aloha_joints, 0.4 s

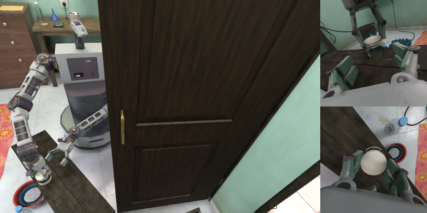R joints 55 31 -47 60 -127 91 -134, 706 -334 482, 1 1 -100, -50 -87 -1, 66. L joints 35 -3 -71 64 -45 -24 -99, 630 -268 458, 77 -59 -23, -61 -79 -1, 100. Torso joints 5. Camera 1437 15 1562, -68 36 -64, 37 92 12
[0.615, -0.057, -1.239, 1.114, -0.787, -0.427, -1.721, 0.89, 0.958, 0.548, -0.821, 1.039, -2.209, 1.594, -2.344, 0.59, 0.005]

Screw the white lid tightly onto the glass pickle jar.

[0.615, -0.057, -1.239, 1.114, -0.787, -0.427, -1.721, 0.89, 0.948, 0.552, -0.827, 1.051, -2.211, 1.598, -2.336, 0.46, 0.005]
